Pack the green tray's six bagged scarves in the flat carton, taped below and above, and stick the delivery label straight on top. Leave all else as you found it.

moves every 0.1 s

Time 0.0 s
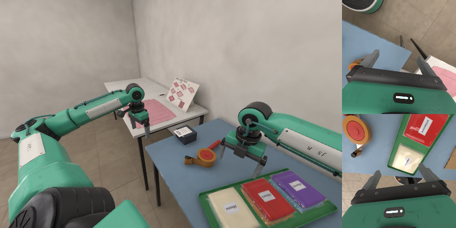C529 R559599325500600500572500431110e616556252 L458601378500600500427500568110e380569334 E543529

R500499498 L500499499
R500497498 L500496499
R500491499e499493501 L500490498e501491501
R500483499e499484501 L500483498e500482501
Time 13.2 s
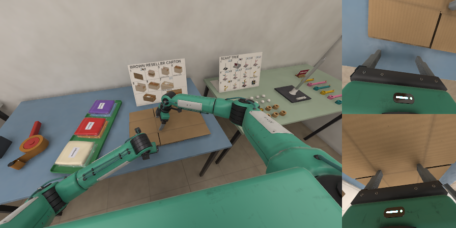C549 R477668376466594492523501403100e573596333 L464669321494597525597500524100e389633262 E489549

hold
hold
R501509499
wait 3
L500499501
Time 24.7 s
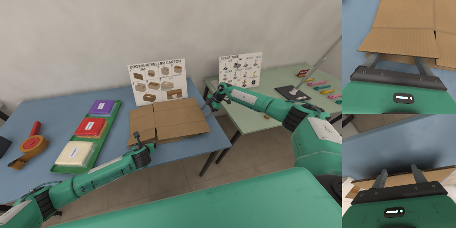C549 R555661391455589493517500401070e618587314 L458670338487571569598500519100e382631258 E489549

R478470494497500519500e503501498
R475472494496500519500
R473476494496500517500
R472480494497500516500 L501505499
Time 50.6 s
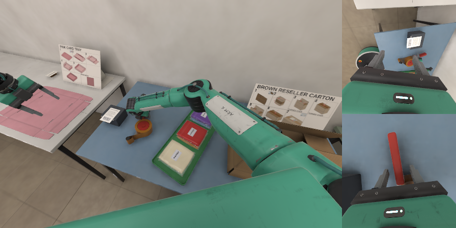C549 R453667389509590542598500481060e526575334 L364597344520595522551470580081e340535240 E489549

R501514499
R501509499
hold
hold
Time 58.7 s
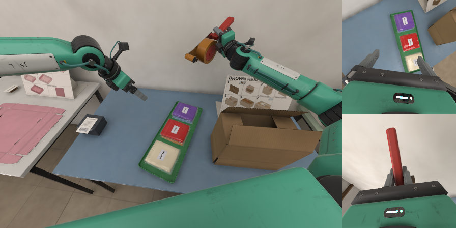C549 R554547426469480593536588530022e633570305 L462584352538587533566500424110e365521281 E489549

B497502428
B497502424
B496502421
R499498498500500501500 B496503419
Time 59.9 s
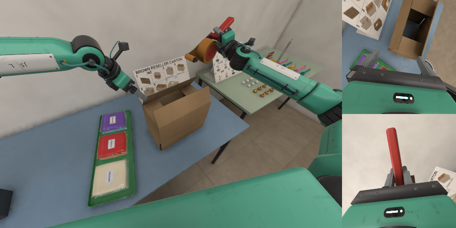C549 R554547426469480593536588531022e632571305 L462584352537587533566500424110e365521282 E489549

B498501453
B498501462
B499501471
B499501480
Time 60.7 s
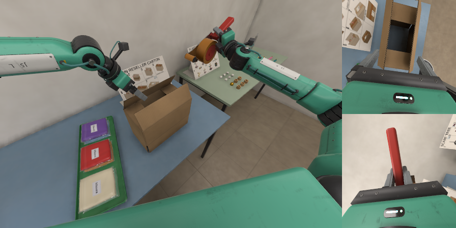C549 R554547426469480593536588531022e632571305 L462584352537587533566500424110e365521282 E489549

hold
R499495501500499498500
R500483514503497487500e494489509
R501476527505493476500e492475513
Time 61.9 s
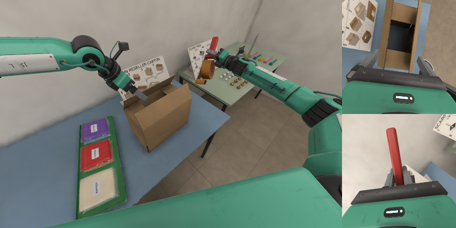C549 R554580438437495578545579541022e626580310 L462584352537587533566500424110e365521281 E489549

R502533503503506515500
R504534505503510514500
R504537507501518513500e454571488
R505540507498523511500e440575484
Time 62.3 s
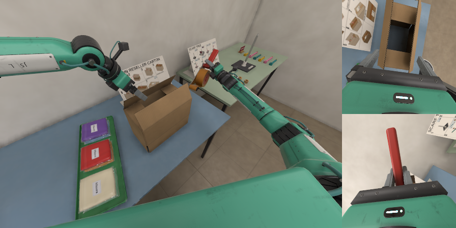C549 R556596441453480586535585539022e612609306 L462584352537587533566500424110e365521282 E489549

R504528503497517507500e451552488
R502510500
hold
hold
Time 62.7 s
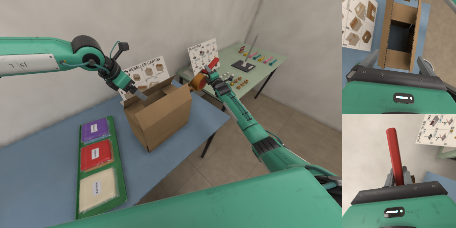C549 R557605443467480592535588531022e600623302 L462584352538587533566500424110e365521282 E489549

hold
hold
R498496499
R497496499
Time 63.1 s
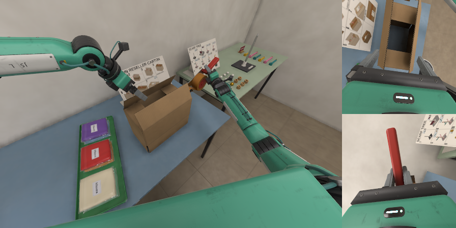C549 R557605443467480592535588532022e600622302 L462584352538587533566500424110e365521282 E489549

hold
R498497498
hold
hold
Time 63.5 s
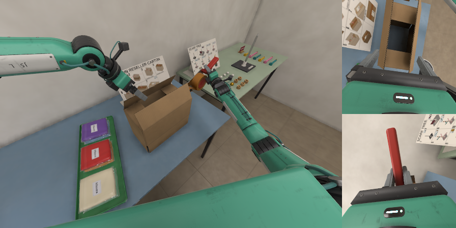C549 R556604443467480592535588532022e600623302 L462584352537587533566500424110e365521282 E489549

R495502495 L499518497500499500500
R491506490 L499535495500498500500
R488508489 L499537496
R488508489 L499530497500499500460
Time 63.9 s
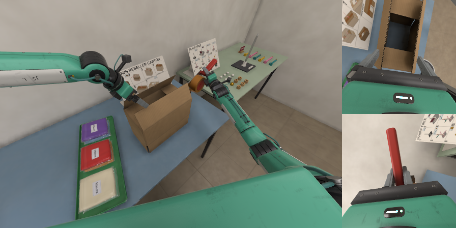C549 R553607440467480592535588531022e597626299 L462595351537587533567500426110e365526284 E489549

R489508488 L500527498501500500460e504511508
R489508489500500501500 L500528498500500500460
R493504493 L500530498500500500490
L499531498500500500490
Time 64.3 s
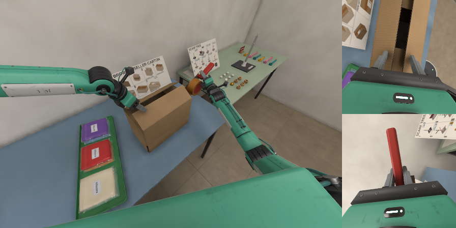C549 R549611436467480592535588532022e594631296 L462606351538586534567500426064e365530286 E489549

L499532498499500501484
R499498500 L499530498
R496498497 L499521499
R494498494
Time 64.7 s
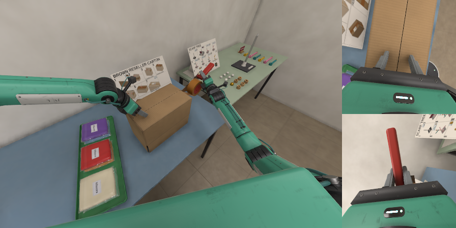C549 R549611436467480592535588532022e593631296 L462615351537586534567501425050e366535288 E489549

R493498492
R491498492
R490498493
R492498495
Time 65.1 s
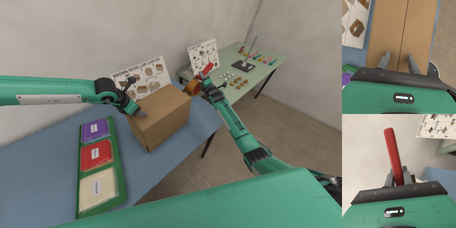C549 R547610434467479592537587533023e592633295 L462615351537587534567501426050e366535288 E489549

R494493496
R495486496
R496482497
R497481498
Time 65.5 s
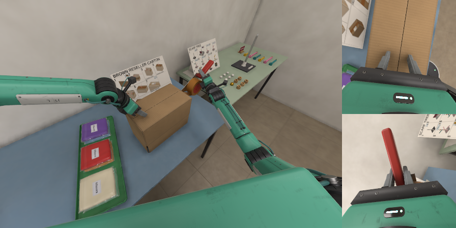C549 R546606434467479592537587533024e593632295 L462615351537587534567501426050e366535288 E489549

R497481498
R497479497499500502500
R497476497501500500500
R497473498503500497500
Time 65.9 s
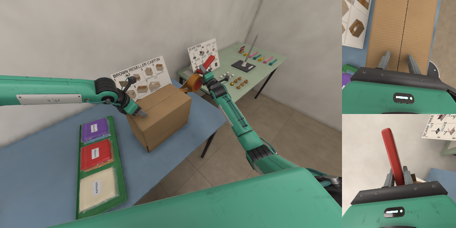C549 R546598434466478592538586534024e594630297 L462615351537587534567501426050e366535288 E489549

R497471498505500495500
R498471498506500493500
R496472496507500492500
R494475494508500493500
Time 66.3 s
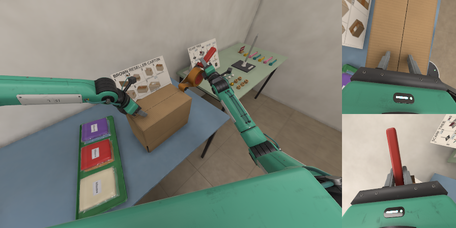C549 R545586433464474590546578542022e597626300 L462615351537586534567501426050e366535289 E489549

R495485495505500496500
R498493498
R500498500500500500500
hold
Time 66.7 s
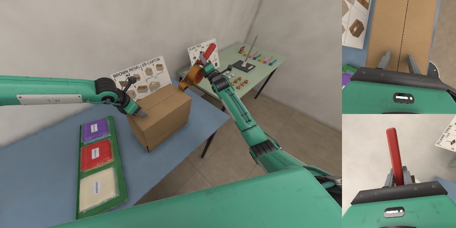C549 R544583432463471588550574545022e598626301 L462615351537586534567501426050e366535289 E489549

R499497499500500500500
R495488495503500496500
R491479491507500493500
R490476490508500492500
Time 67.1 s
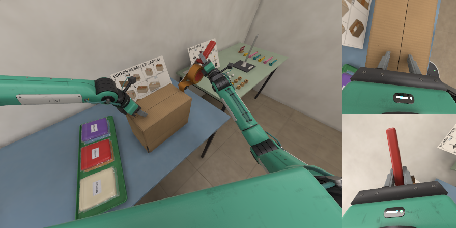C549 R542578430461469587554568549022e598625301 L462615351537586534567501426050e366535289 E489549

R489476489508500491500
R487478488508500491500
R485481486508500492500
R483484485508500492500
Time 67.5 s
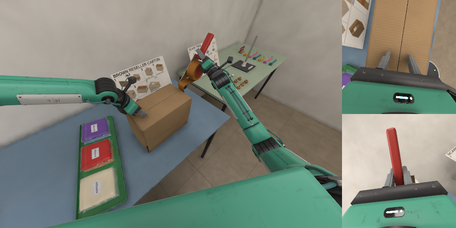C549 R537570425457464583563554556022e600623302 L462615351537586534567501426050e366535289 E489549

R482486483508500492500
R482487483508500492500
R482489483508499492500
R486496487506499494500
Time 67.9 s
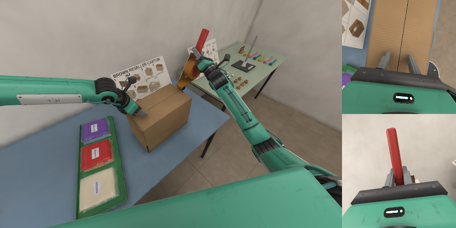C549 R529565418452460578568539562022e600623302 L462615351537586534567501426050e366535289 E489549

R491504492504500496500
R495510495
R497511497
R493507493
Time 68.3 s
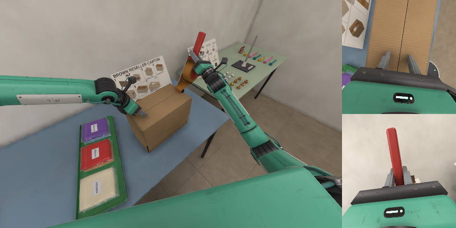C549 R527568416451459577569535563022e598626300 L462615351537586534567501426050e366535289 E489549

R486504488
R483503485
R484503485
R484503486
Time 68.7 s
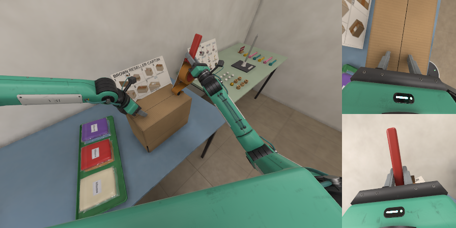C549 R521568411451460577569536563022e594630298 L462615352537586534567501426050e366535289 E489549

R484503486
R484503485
R484503485
R483503485
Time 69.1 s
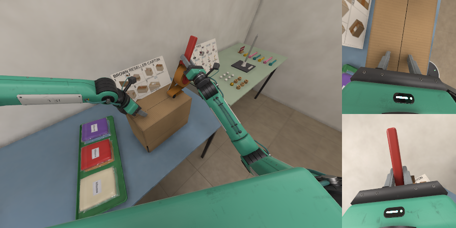C549 R514569405451460577569536563022e589634295 L462615352537586534567501426050e366535289 E489549

R483503485e493505495
R484503486e493505495
R485503487e492506495
R490503491e494505497
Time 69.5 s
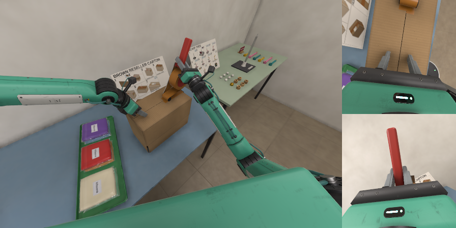C549 R507569399451460577569536563022e585637293 L462615352537586534567501426050e366535289 E489549

Re499502498
hold
hold
R495503496 L498495499500503498470
